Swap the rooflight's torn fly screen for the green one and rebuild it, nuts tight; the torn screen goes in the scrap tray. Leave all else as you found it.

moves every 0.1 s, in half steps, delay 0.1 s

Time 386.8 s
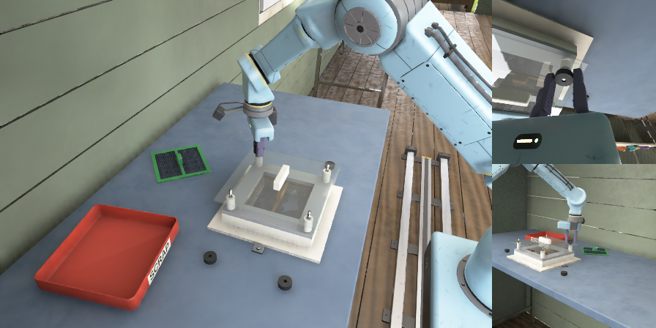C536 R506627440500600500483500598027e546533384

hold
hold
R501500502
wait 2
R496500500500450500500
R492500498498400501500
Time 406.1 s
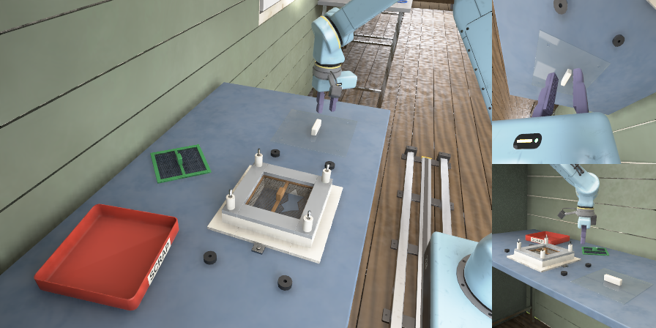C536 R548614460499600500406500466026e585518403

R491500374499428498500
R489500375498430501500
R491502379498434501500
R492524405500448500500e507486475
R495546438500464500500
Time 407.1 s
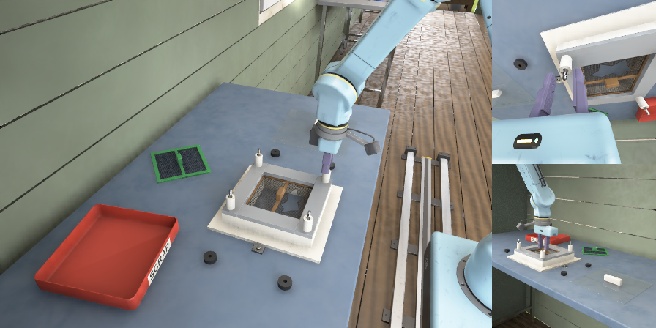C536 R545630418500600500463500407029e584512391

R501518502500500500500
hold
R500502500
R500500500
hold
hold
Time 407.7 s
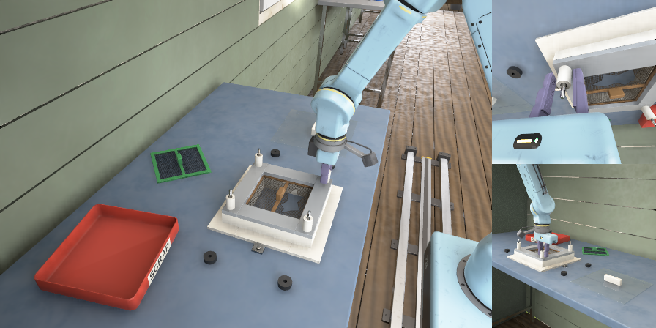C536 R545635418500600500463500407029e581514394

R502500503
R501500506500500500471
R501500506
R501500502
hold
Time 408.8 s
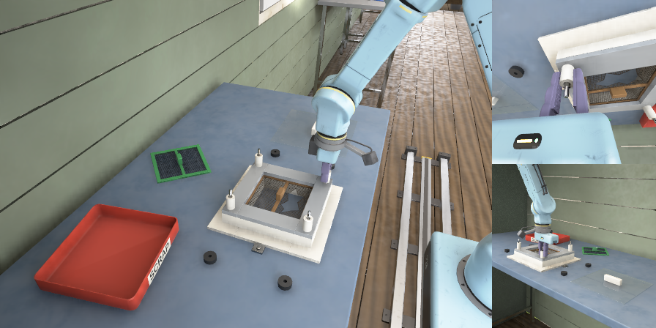C536 R545635419500600500463500407018e581514395

R500430500
R500424504
R497428527
R496442558
R494472591
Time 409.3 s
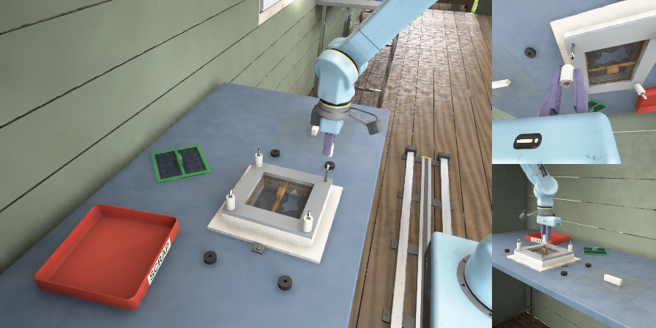C536 R545616423500600500462500407018e590507387

R492502612
R492542612
R494572595
R495598560
R496612530
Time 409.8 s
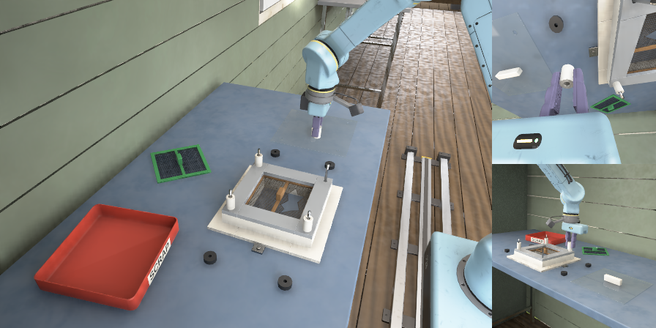C536 R543625449500600499463500407018e586518404

R498602508
R500576500
R501548497
R499530498
hold
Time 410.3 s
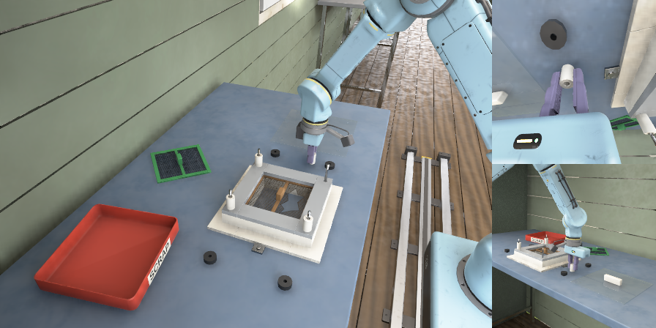C536 R542646451500600500463500407018e579530415

R500502500
R500502500
hold
R500502500500500500510
hold
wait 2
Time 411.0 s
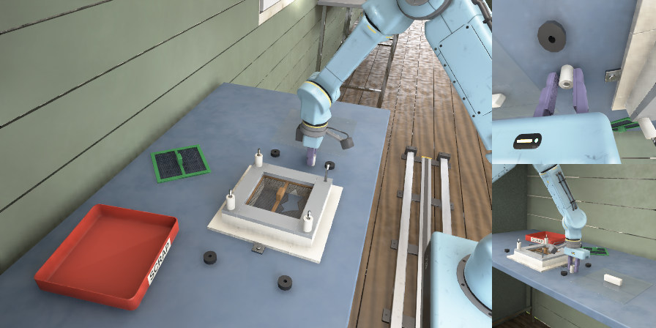C536 R542647451500600500463500407028e578531416

hold
hold
R498482497
R496460493
R496424493
R494398494
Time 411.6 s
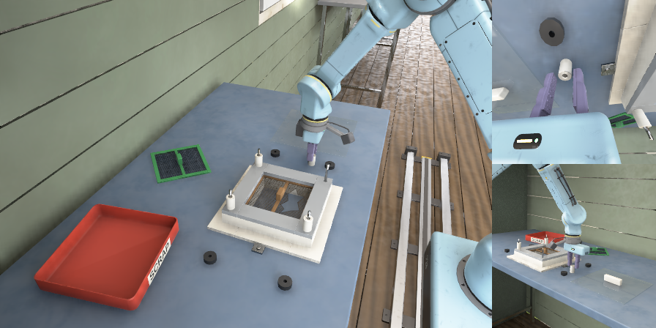C536 R542641450500600500462500407028e579529414

R477388488e527452455
R451394479e511464455
R421422467
R396454455
R385482451
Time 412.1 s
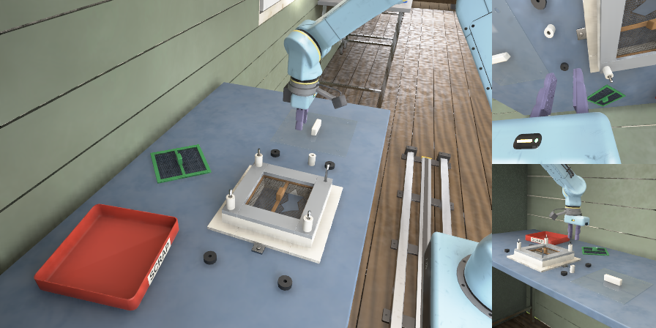C536 R529615444500600500462500407028e582518401

R387500451
R413526460
R440548472
R470562487
R489568497
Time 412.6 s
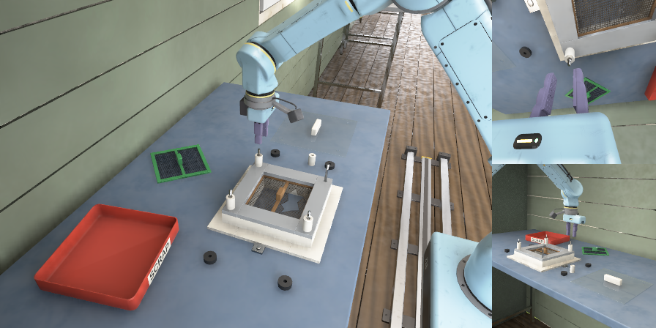C536 R506620434500600500463500407028e567525399

R501566502
R503558501
R502538499
R500518500
R500506500
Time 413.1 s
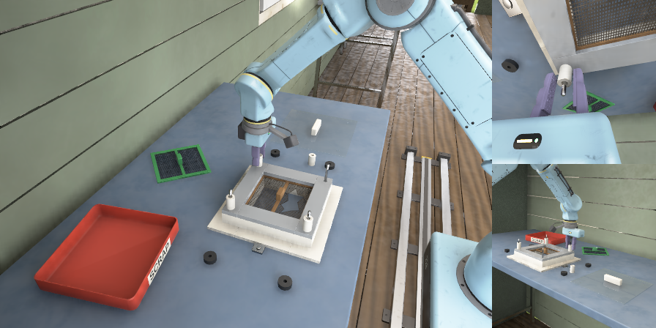C536 R505635434500600500463500407028e561532403

hold
hold
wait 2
R502500503
R502500508500500500472
hold
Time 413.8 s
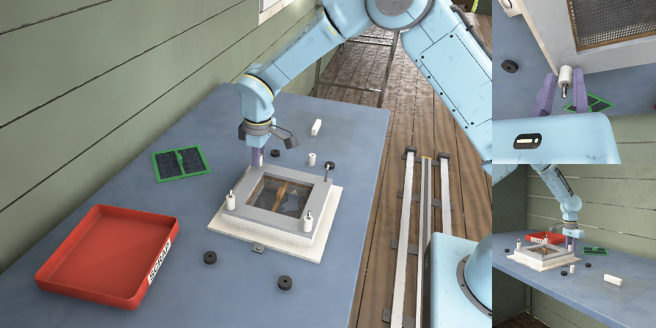C536 R506635434500600500463500407027e561532403

R501500502
hold
hold
hold
hold
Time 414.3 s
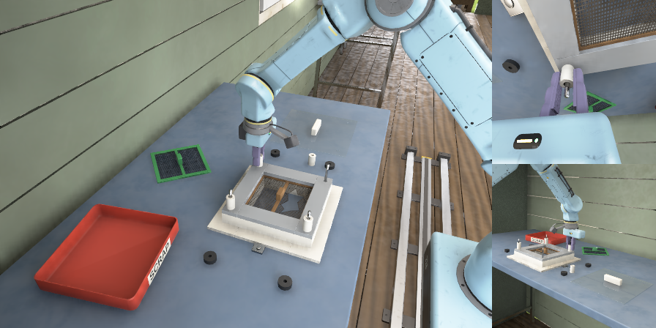C536 R506635435500600500463500407018e561532403

hold
R500478500
R500452500
R500430500
R504422502
R522428518
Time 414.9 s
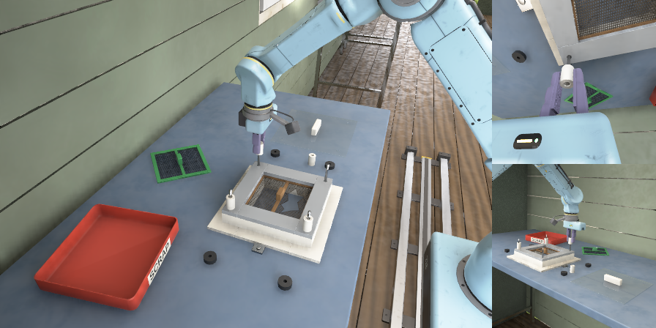C536 R506624435500600500462500407018e564528401

R544442537
R569472560
R585502573
R585540573
R573570560
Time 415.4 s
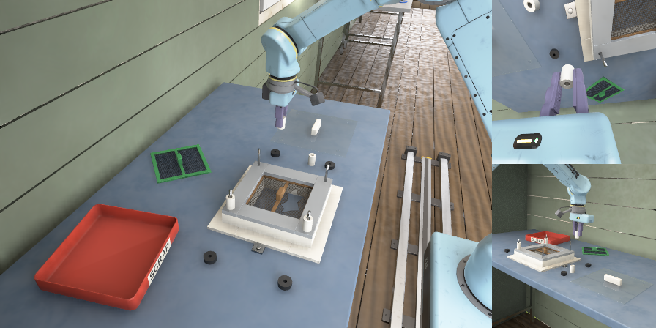C536 R522616449500600500462500407018e575522403

R547598538
R523612519500500500500
R507600505e485550543
R503574501
R500546500
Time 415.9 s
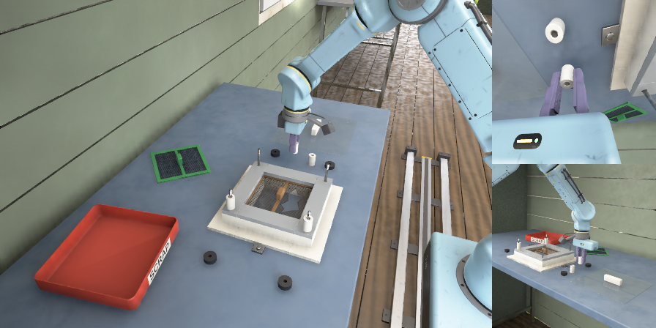C536 R531641456500600499462500407018e575533415

R497530499
R500512500
hold
R500502500
hold
R500502500500500500510
